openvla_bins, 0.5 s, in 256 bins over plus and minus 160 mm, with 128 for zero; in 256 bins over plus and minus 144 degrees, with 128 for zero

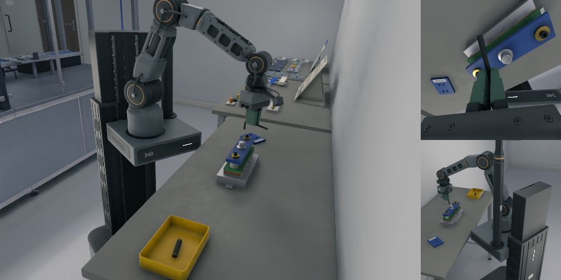R 141 -65 972, -5 91 40, -72 25 -65, 5. Base. Camera 520, 6 -91 -41

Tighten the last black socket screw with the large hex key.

144 137 168 129 116 123 0 128 128 128
